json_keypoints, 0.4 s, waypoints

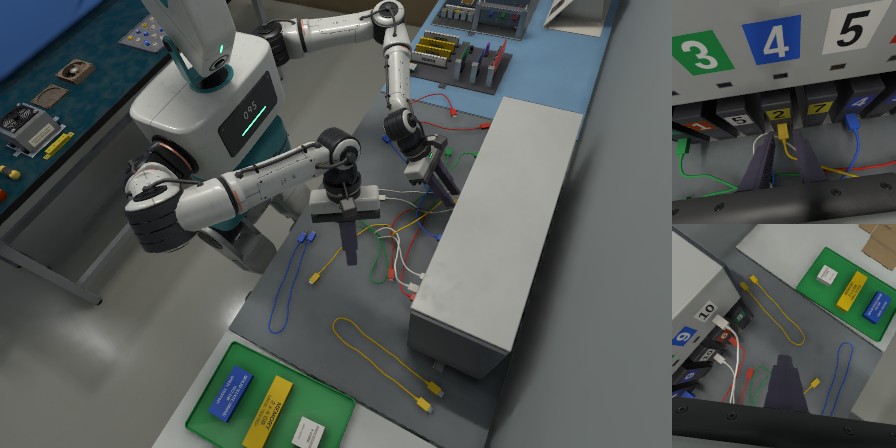R 486 -182 217, 16 -30 -94, -88 -47 1, 0. L 606 149 72, 59 0 -81, -1 -100 0, 30. Base. Camera 712 -481 968, -33 41 -85, 88 46 -13
{"right": {"points": [467.3, -145.2, 330.2, 494.9, -177.0, 217.4, 477.3, -186.5, 217.5]}, "left": {"points": [535.8, 148.7, 169.0, 606.0, 123.6, 71.7, 606.3, 173.6, 71.9]}, "base": [0.0, 0.0, 0.000]}

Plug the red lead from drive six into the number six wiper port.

{"right": {"points": [484.3, -1.8, 326.7, 506.6, -37.8, 213.9, 487.4, -44.1, 213.9]}, "left": {"points": [466.0, 181.9, 204.2, 512.8, 138.8, 99.4, 529.4, 186.0, 99.4]}, "base": [0.1, 0.0, 0.000]}
